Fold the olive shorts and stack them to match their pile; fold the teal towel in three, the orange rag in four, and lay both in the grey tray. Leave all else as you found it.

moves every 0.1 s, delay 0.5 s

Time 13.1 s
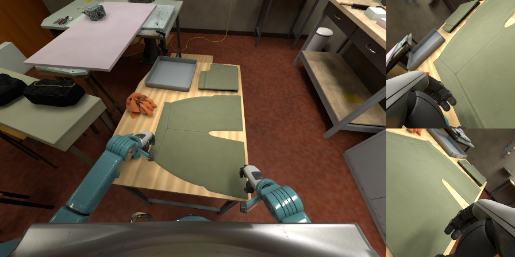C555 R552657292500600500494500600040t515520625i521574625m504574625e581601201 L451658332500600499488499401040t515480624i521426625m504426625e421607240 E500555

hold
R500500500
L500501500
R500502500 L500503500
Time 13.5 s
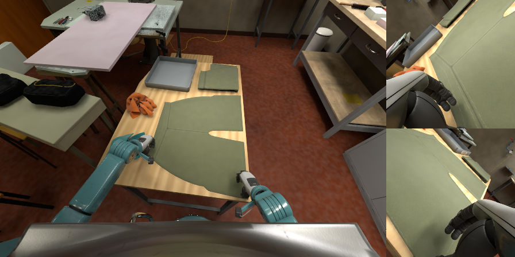C555 R552664291500600500494500600040t515519624i521574625m504574625e579601201 L450664332500600500488500401040t515480624i521426625m504425625e421607241 E500555

R500505500 L500504501
R500507500 L500506501
R500508500 L500508501
R500509500 L500509501
R500508500 L501508501
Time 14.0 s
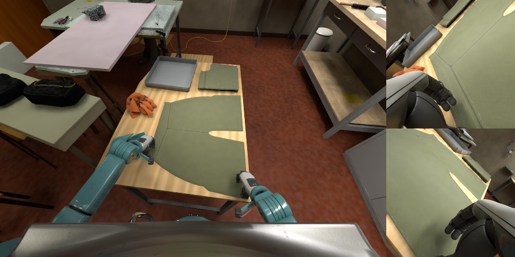C555 R552664291500600500494500600040t515519624i521574625m504574625e579601201 L450664332500600500488500401040t515480624i521426625m504425625e422607241 E500555

R500506500 L500506500
R500504500 L500504500
hold
hold
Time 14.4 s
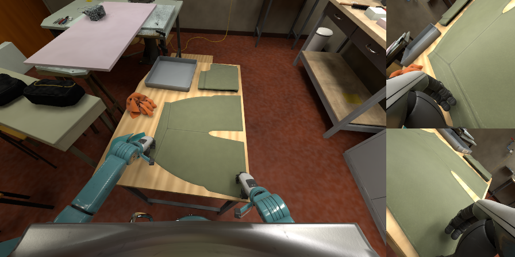C555 R552668291500600500494500600040t515519624i521574625m504574625e579601201 L450667333500600500488500401040t515480624i521426625m504425625e422607241 E500555

L500501500
hold
hold
R500502500 L500502500
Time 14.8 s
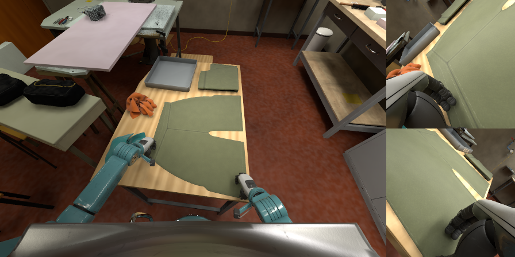C555 R552669291500600500494500600040t515519624i521574625m504574625e578602202 L450669333500600500488500401040t515481624i521426625m504426625e423607242 E500555

R500503500 L500503500
hold
Li500499501
Lt500500501
Ri500501500
Rt500503500i500498500m500498500 Lt500497500i500502500m500502500
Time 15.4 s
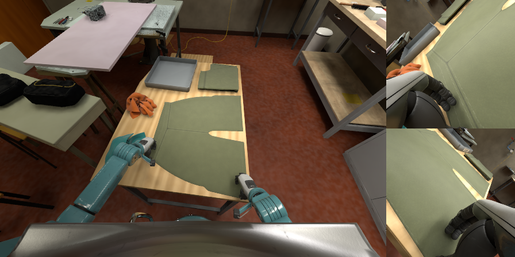C555 R552670292500600500494500600040t515519624i521574625m504574625e578602202 L450670333500600500488500401040t515481624i521426625m504426625e423607242 E500555

R500501501t500505500i500496500m500495500 L500503500t500494500i500506500m500505500
R500501502t500505500 L500503501
R500501503t500505500i500496500m500495500 L500503501t500494500i500506500m500505500
R500502503t500505500i500496500m500495500 L500503501t500494500i500507500m500505500
Ri500496500m500495500 L500503501t500494500i500507500m500505500
R500502502t500505500i500496500m500495500 L500503501t500494499i500507499m500505500
R500502502t500505500i500495500m500495500 L500503501t500494499i500508499m500505500
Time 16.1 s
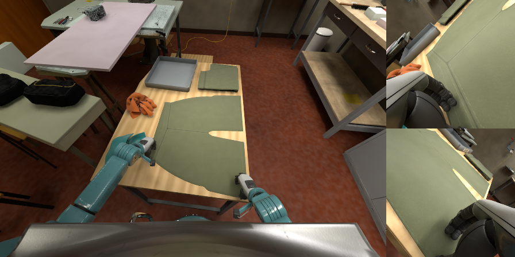C555 R552670292500600501494499600035t515522624i521572625m504572625e578602202 L450669333500600500488500401034t515478625i521429626m504429625e423607242 E500555

R500502502t500505500m500495500 L500503501t500494499i500508499m500505500
R500502502t500505500i500495500m500495500 L500503501m500505500
R500502502t500506500i500495500m500495500 L500503501t499496500i500507499m500505500
R500502502t500506500i500495500m500495500 L500503501t499496500i500506500m500505500
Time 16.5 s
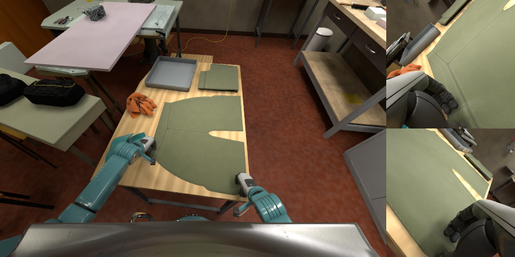C555 R552670293500600501494499600026t515526625i521568625m504567625e578602203 L450669334500600500488501401023t515473625i521435626m504434625e423607243 E500555

R500502502t500507500i500495500m500494500 L500503501t499496500i500506500m500505500
R500503502t500507499i500494500m500494500 L500503501t500494500i500507500m500505500
R500503502t500508499i500494500m500494499 L500503501t500493500i500508499m500506500
Rt500503499i500494500m500493499 Lt500498499i500508498m500506499
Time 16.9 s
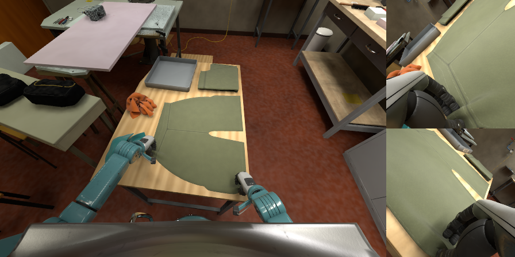C555 R552670294500600501494499600017t515531625i521563625m504562626e578603204 L451669335500600500488500401012t516468624i521441626m504440625e424607244 E500555

Ri500493499m500494499 Lm500507499
Ri500492498m500494499 Li499502499m500507499
Ri500492498m500493499 Lt500487497i499506498m500503498
Rt500504499i500497499m500498499 Lt502473492i498513494m500505496
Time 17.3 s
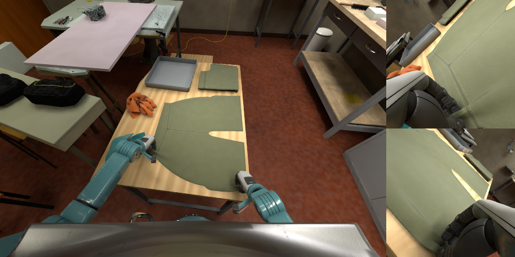C555 R551670295500600501494499600007t515536625i521557626m504557626e578603205 L451669336500600500488500401007t515468626i522446626m504445626e424607245 E500555

Rt501517494i499490496m500495497 Lt504462485i497520490m501509494
Rt503530488i498483492m501491495 Lt504460482i496522488m501511494
Rt504537482i497477488m501488493
hold
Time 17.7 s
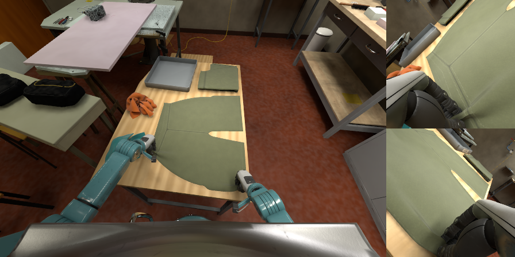C555 R551670295500600501494499600003t515535625i522552626m504552626e578603205 L451669337500600500488500401005t515471625i521451625m504450626e424607245 E500555

R501503499
hold
L499503500
R501497499 L499500500
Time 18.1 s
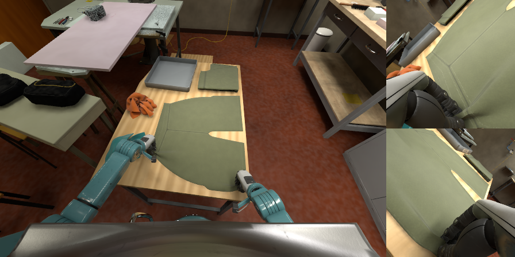C555 R551670296500600501494499600000t515537625i520551626m504551626e578603205 L451669336500600500488500401002t516467625i522451625m506449625e424607245 E500555

R501489500499501500500 L499495500
R501478502 L499488501
R500470503500502500500 L500482502
R501466505 L500480503
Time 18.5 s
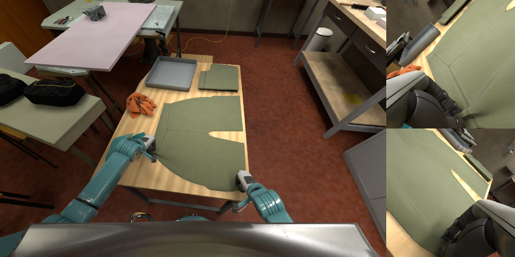C555 R551670295500600501494499600000t515537625i521551626m502550625e578603205 L451669336500600500488500401002t515467625i522451625m506449625e424607245 E500555

R501466507500502500500 L500481504
R501467510500502500500 L501481505
R501467512500502500500 L501482507
R502468515 L501482509
